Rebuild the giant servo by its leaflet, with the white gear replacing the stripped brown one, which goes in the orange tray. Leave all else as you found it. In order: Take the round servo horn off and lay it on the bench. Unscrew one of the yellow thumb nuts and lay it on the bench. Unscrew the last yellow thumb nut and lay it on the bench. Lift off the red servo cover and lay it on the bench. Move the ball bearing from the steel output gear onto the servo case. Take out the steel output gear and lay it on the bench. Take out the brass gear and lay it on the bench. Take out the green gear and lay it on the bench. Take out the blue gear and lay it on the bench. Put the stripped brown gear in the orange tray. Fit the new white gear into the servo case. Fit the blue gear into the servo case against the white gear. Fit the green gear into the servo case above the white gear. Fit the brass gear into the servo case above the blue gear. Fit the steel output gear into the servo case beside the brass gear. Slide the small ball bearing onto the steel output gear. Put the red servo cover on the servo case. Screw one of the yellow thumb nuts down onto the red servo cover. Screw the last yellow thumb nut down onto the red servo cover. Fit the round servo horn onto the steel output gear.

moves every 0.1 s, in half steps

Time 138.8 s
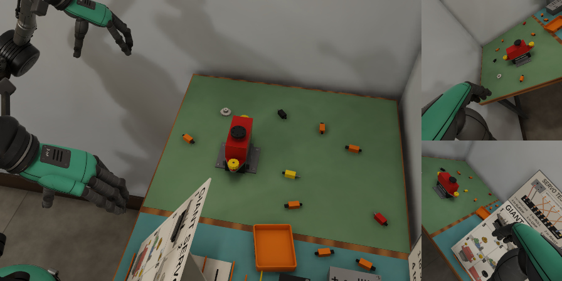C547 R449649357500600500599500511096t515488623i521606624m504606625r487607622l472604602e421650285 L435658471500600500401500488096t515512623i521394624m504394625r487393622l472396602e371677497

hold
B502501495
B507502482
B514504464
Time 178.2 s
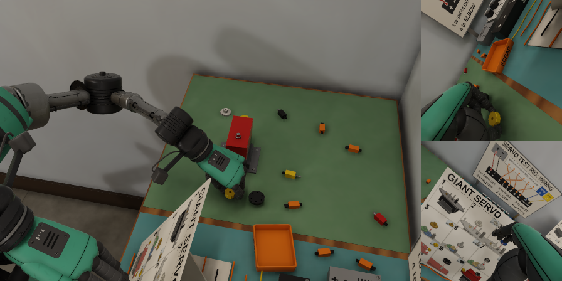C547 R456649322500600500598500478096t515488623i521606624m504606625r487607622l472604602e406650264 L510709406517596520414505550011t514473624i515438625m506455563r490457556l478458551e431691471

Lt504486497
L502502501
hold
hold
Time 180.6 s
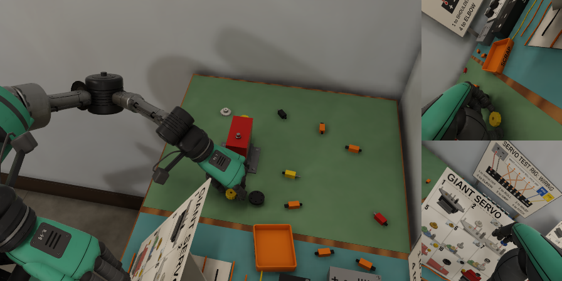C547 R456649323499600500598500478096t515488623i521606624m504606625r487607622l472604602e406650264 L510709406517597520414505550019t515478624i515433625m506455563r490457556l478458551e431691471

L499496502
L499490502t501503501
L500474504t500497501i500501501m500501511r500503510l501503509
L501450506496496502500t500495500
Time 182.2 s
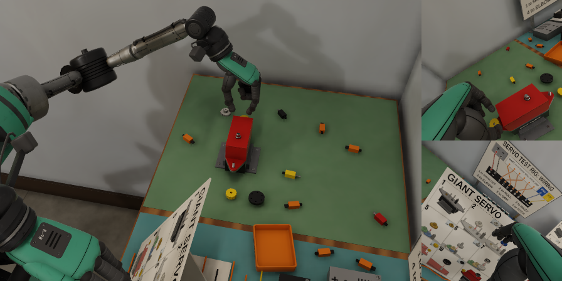C547 R456649323499600500598501478096t515488623i521606624m504606625r487607622l472604602e406650264 L516685451497598483403501522013t515473624i515433626m507456575r490460566l479461560e424680482

L505546541493494503500
L503530518
L500514504
L498504499500500500500
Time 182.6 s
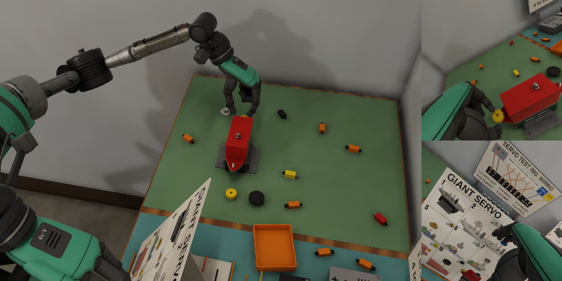C547 R456649323499600500598501478096t515488623i521606624m504606625r487607622l472604602e406650264 L517692456496598480402500520013t515473624i515433626m507456575r490460566l479461560e421681483

hold
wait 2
L499500497
L498504492
L497508493
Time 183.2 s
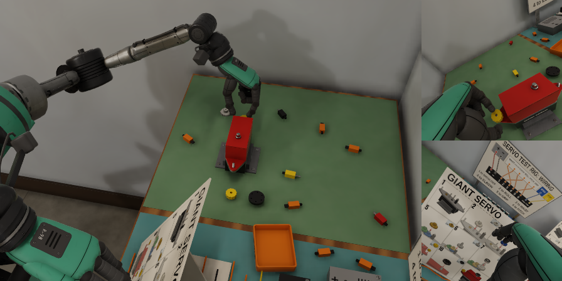C547 R456649323499600500598500478096t515488623i521606624m504606625r487607622l472604602e406650264 L517692455496598480402500520013t515473624i515433626m507456575r490460566l479461560e421681483

L499510497
L500512500
L500498500
hold
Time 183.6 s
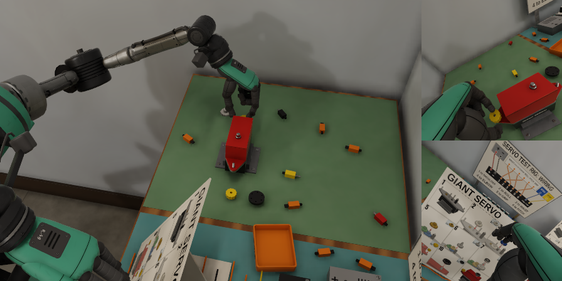C547 R456649322500600500598500478096t515488623i521606624m504606625r487607622l472604602e406650264 L517693455496598480402500520014t515473624i515433626m506456575r490460566l479461560e421682484

hold
hold
hold
hold
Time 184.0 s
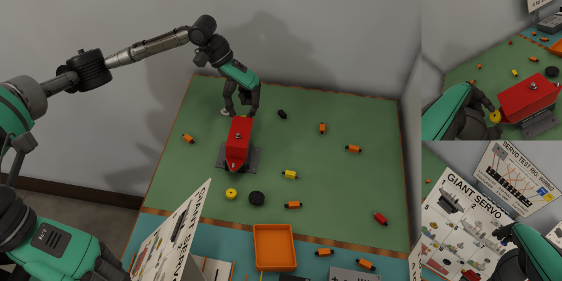C547 R456649323499600500598500478096t515488623i521606624m504606625r487607622l472604602e406650264 L517693455496598480402500520014t515473624i515433626m506456575r490460566l479461560e421682483

L510498514
L521498527
L522508525
L516520512
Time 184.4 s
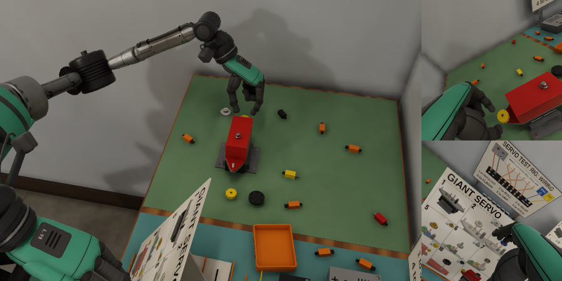C547 R456649323500600500598500478096t515488623i521606624m504606625r487607622l472604602e406650264 L520693458495598479402500520014t515473624i515433626m506456575r490460566l479461560e424682482

L521516496501498498500
L527506484
L514498478
L492500479
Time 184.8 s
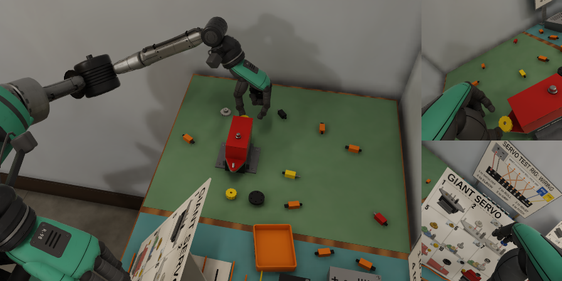C547 R456649323500600500598500478096t515488623i521606624m504606625r487607622l472604602e406650264 L524695457496598480402500519017t512477625i515433626m506456575r490460566l479461560e427683479

L485500479t504495500
L490500475
L497500470t509496500
L503502469t511493500
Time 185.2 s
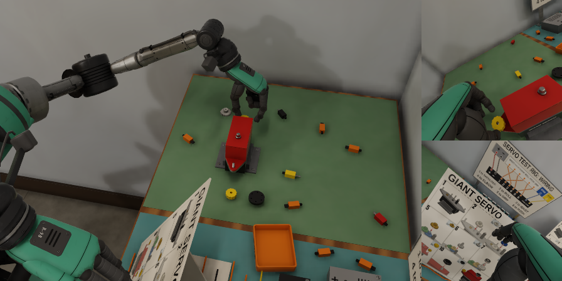C547 R456649323500600500598500478096t515488623i521606624m504606625r487607622l472604602e406650264 L522695454496598480402500519021t509480625i515433626m506456575r490460566l479461560e425683480

L492502474t511489499
L477502484t508486498
L462500505t501493499
L462498516
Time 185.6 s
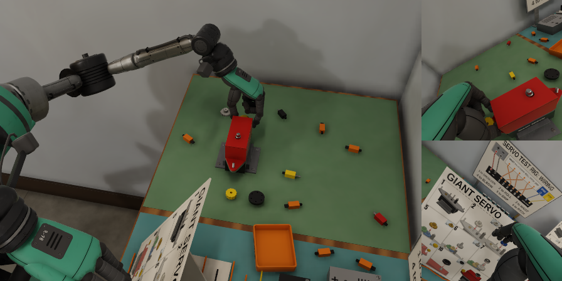C547 R456649322499600500598501478096t515488623i521606624m504606625r487607622l472604602e406650264 L519696450496598480402500519009t517469624i515433626m506456575r490460566l479461560e422683482

L480498521t501502501
L503498518t498504500
L510500522t497504500i500505499
L505500526
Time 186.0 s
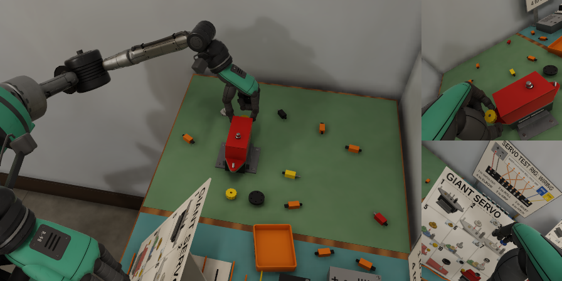C547 R456649322499600500598501478096t515488623i521606624m504606625r487607622l472604602e406650263 L517695453496598480402500520014t517471624i515429626m506456575r490460566l479461560e420683484

L494500529i500507498
L489500529i500509498
L510500522i500512498
L533498511i501513498
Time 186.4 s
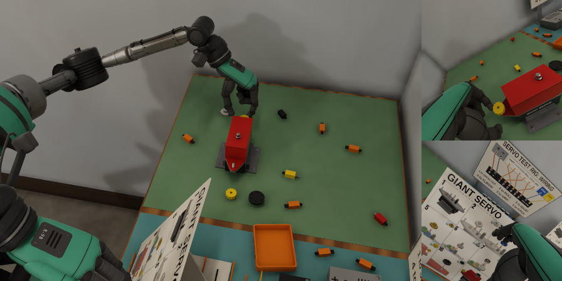C547 R456649323499600500598500478096t515488623i521606624m504606625r487607622l472604602e406650264 L517696459496598480402500519013t516473624i515432625m507456575r490460566l479461560e419682485

L545498492i501506499
L539500479i500498500
L515498476i500495501
L492498479
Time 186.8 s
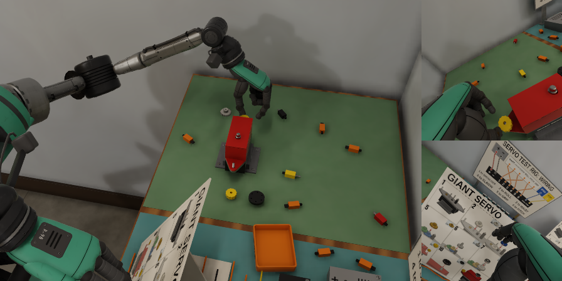C547 R456649323499600500598501478096t515488623i521606624m504606625r487607622l472604602e406650264 L524696457496598479402500519015t513476624i516437624m507456575r490460566l479461560e427683479

L485500479
L490500475t507497500
L499500471t509496500
L503500469t511493500
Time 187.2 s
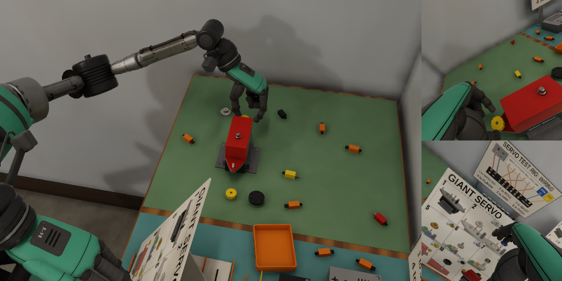C547 R456649323500600500598500478096t515488623i521606624m504606625r487607622l472604602e406650264 L522695454496598480402500519019t508479624i516434625m506456575r490460566l479461560e425684480

L492502474t511489500
L476502485t507486499
L464500506t502492499
L462498516e458482533
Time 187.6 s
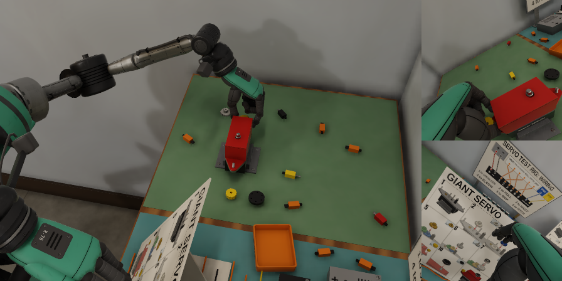C547 R456649322499600500598501478096t515488623i521606624m504606625r487607622l472604602e406650264 L518696451496598480402500519007t517467624i516434625m506456575r490460566l479461560e422684482

L480498521t502502500
L500498519t499504500i499500500
L510500522t496505500i499504499
L507500528i499505499
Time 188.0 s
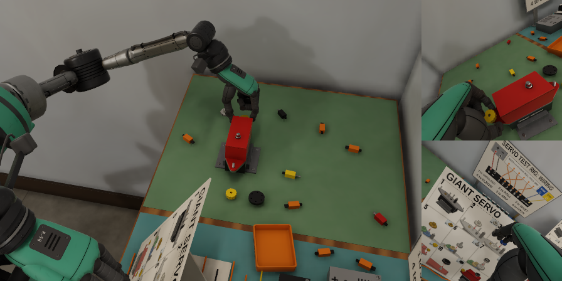C547 R456649322499600500598501478096t515488623i521606624m504606625r487607622l472604602e406650263 L517695453496598480402500520013t518471624i515429626m506456575r490460566l479461560e420682484

L496500530
L489500529i500509499
L508500521i500511499
L533500511i501512498
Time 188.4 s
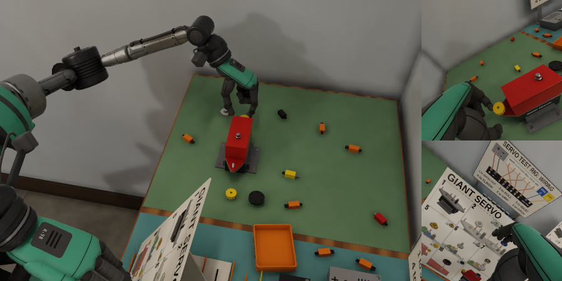C547 R456649323500600500598500478096t515488623i521606624m504606625r487607622l472604602e406650264 L517695459496598480402500519013t515473624i514432626m507456575r490460566l479461560e419681485

L546500493
L539500479i500498500
L515498476i500496501
L491498480t501499500i500496501
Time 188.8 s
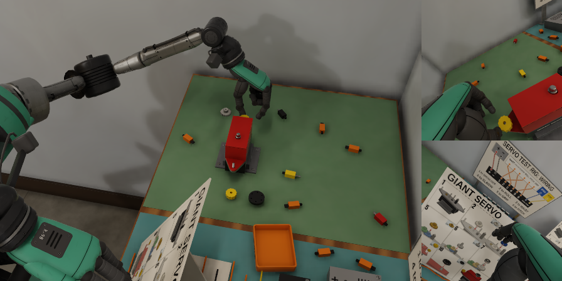C547 R456649323499600500598501478096t515488623i521606624m504606625r487607622l472604602e406650264 L524696457496598479402500519015t513476624i515436625m507456575r490460566l479461560e427683479

L485500479t504496500
L489500477t507497501
L494500480t509496501
Lt511494500
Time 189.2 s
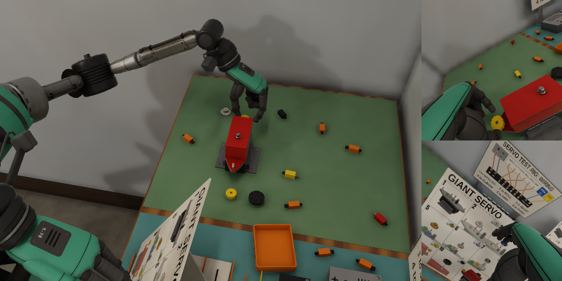C547 R456649323500600500598500478096t515488623i521606624m504606625r487607622l472604602e406650264 L521695454496598480402500519019t510479625i515434625m506456575r490460566l479461560e425683480

Lt509491499
Lt507489498
Lt504487498
L504500498t502487498
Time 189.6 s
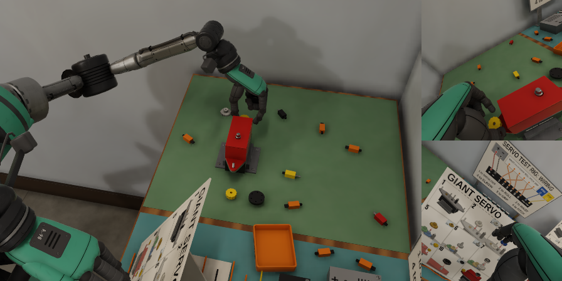C547 R456649323500600500598500478096t515488623i521606624m504606625r487607622l472604602e406650264 L521695453496598480402500519018t520478625i515434625m506456575r490460566l479461560e425683480

L508500491t500487498
L508498484t498487497
L494498482t497487497
L476500490t496489497
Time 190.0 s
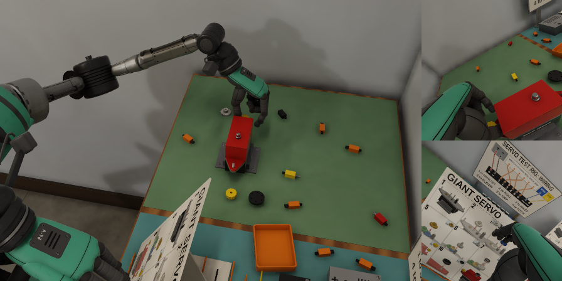C547 R456649322500600500598500478096t515488623i521606624m504606625r487607622l472604602e406650264 L522695451496598480402500519012t520473624i515434625m506456575r490460566l479461560e425684480

L464500506t497492498
L462498516t498497499
L480498521t499503501
L502500520t499508502
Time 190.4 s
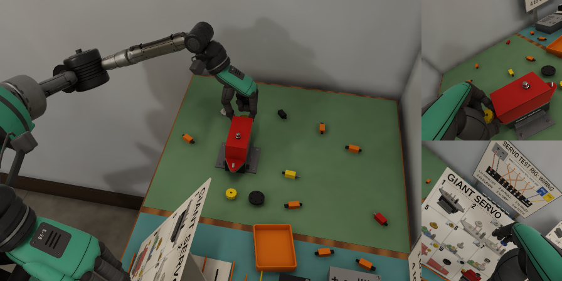C547 R456649323499600500598501478096t515488623i521606624m504606625r487607622l472604602e406650264 L516695452497598480402501519005t515464622i516430626m506456575r490460566l479461560e419682485

L510500522t499508502i499504499
L505500526t500506501i499504499
L496500530i499506499
L489500529i499509498
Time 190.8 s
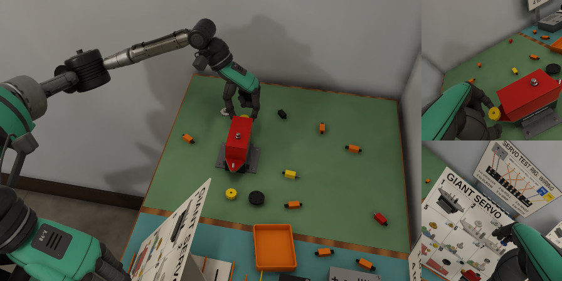C547 R456649322499600500598501478096t515488623i521606624m504606625r487607622l472604602e406650264 L517695455496598479402501520015t515472624i515427626m506456575r490460566l479461560e419682484

L507500523i500511498
L532500513i501512498
L544498494i501508498
L541500479i500499500
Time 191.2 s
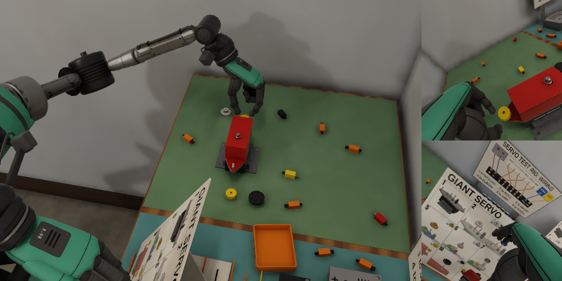C547 R456649323500600500598500478096t515488623i521606624m504606625r487607622l472604602e406650264 L521695459496598479402500519010t515473624i515438624m507456575r490460566l479461560e424683481

L519498477i499496501
L494498480
L485500479i500497501
L487500475t507497500
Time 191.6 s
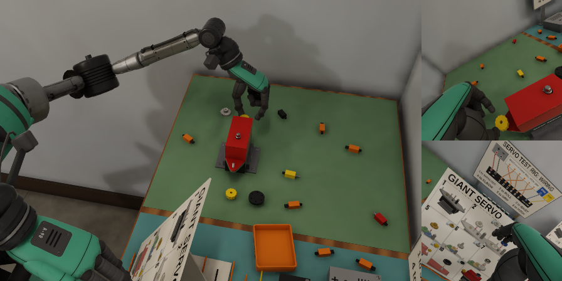C547 R456649323500600500598500478096t515488623i521606624m504606625r487607622l472604602e406650264 L523695456496598480402500519015t508475624i515434625m507456575r490460566l479461560e425683480

L497500470t509497501i500499500
L503500469t511494500
L495502474t512490500
L479502485t509486498
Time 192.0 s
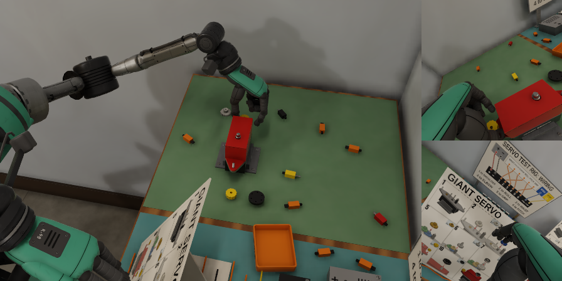C547 R456649322500600500598500478096t515488623i521606624m504606625r487607622l472604602e406650264 L522695450496598480402500519016t518476625i515434625m507456575r490460566l479461560e426684479

L465502504t503492498
L460500515t502496499e457482535
L477498519t501501500
L498496518t500503501
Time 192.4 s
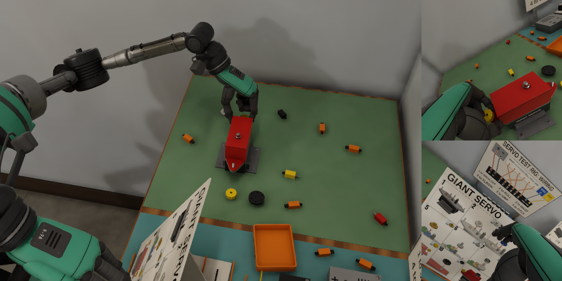C547 R456649322499600500598500478096t515488623i521606624m504606625r487607622l472604602e406650264 L516695452497598480402501520010t519468623i515429626m507456575r490460566l479461560e419682485

L510500522t497505501
L507500528t496504501i499505499
L496498530t497503500i500506499
L489498529i500509499
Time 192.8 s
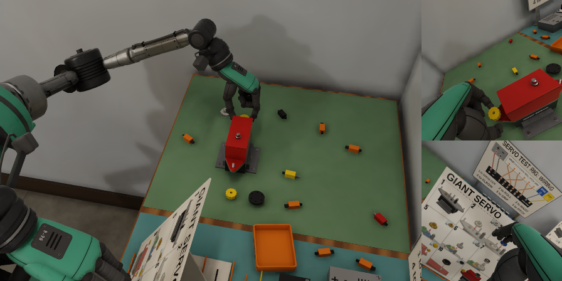C547 R456649322499600500598501478096t515488623i521606624m504606625r487607622l472604602e406650264 L517695455496598479402500520015t516472624i515427626m507456575r490460566l479461560e419682485

L507500523t499501500i500511498
L530500512i501513498
L544498494
L540498480i500499500
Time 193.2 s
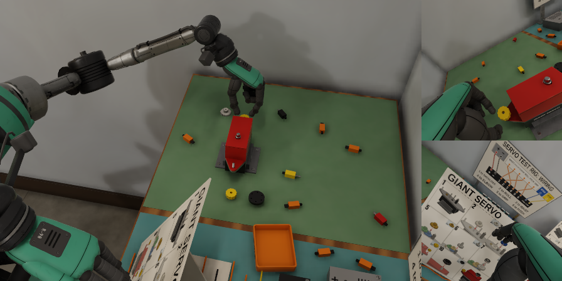C547 R456649323500600500598500478096t515488623i521606624m504606625r487607622l472604602e406650264 L520695460496598479402500519011t515473624i515437625m507456575r490460566l479461560e424683481

L518498478i500495501
L494500480
L485500479t504496500
L490500475t506496500
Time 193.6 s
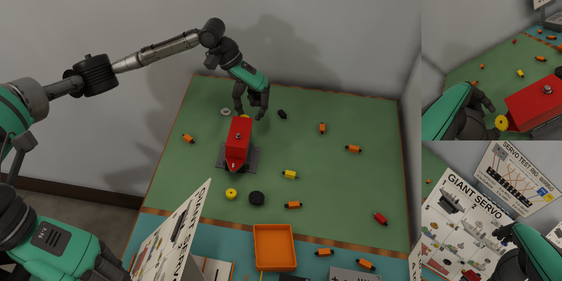C547 R456649323500600500598500478096t515488623i521606624m504606625r487607622l472604602e406650264 L522695456496598480402500519016t509476624i516434625m507456575r490460566l479461560e425683480

L499500471t509496500
L505502470t510493500
L494502472t512489499
L476502485t504487498
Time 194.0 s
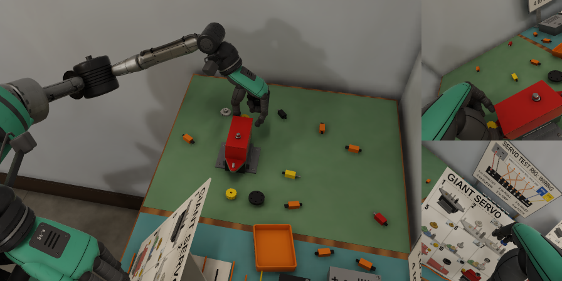C547 R456649322499600500598501478096t515488623i521606624m504606625r487607622l472604602e406650264 L522695450496598480402500519014t518474625i516434625m507456575r490460566l479461560e426684479

L467500503t502493498
L472498515t502497499
L483498520t502502501
L495498520t499504501
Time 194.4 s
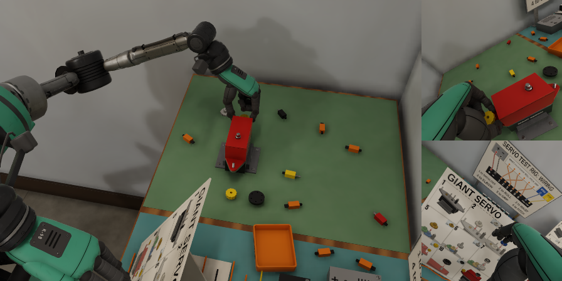C547 R456649323500600500598500478096t515488623i521606624m504606625r487607622l472604602e406650264 L517695452497598480402501519008t519467623i516432626m507456575r490460566l479461560e420683484

L500500523t497505501
L499500525t496504501i499504499
L492500528i499506499
L490500524i500508498
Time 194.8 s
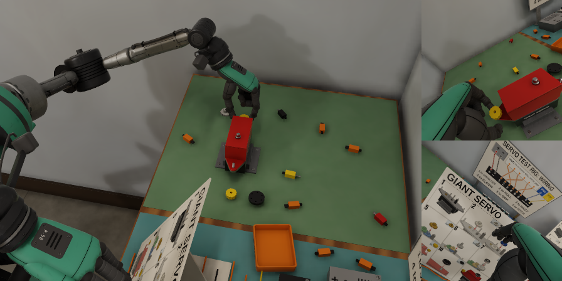C547 R456649323499600500598501478096t515488623i521606624m504606625r487607622l472604602e406650264 L517695457497598480402501519016t515472624i514427626m507456575r490460566l479461560e419682485

L508500517t500501500i501510499
L532500506i501509499
L536500492i500504500
L523500481i500498500
